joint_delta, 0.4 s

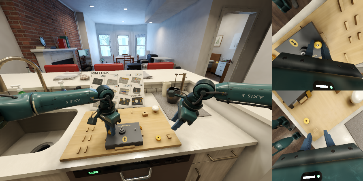R joints 125 62 -123 115 -76 62 -19, 452 -237 1024, 23 25 -94, 90 -42 11, 41. L joints 99 23 -100 88 -82 83 -161, 489 67 975, 0 -1 -100, 71 70 0, 24. Torso joints 397. Base. Camera 121 -12 1358, 90 -11 -41, -13 -99 0

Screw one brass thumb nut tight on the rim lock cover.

R500500500500500500499500 L500502500502500500500515 B500500500
